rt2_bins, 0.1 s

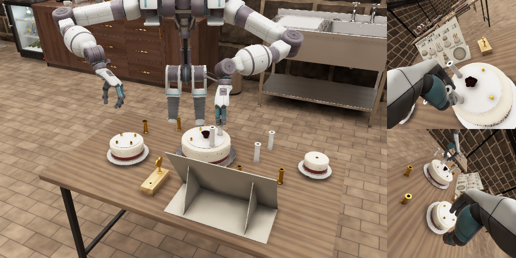R 573 -337 997, 24 -13 -96, 50 87 1, 62, tips 21 17 153, 30 98 154, 6 99 155. L 651 203 942, 0 0 -100, -100 2 0, 13, tips 21 -39 153, 30 -75 154, 5 -71 154. Base. Camera 2110 132 1750, -86 -3 -51, -3 100 -1

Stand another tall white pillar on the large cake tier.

0 128 128 128 128 128 128 123 128 128 128 128 128 128 128 128 128 128 128 128 128 128 128 229 127 133 129 128 124 129 128 125 129 128 128 128
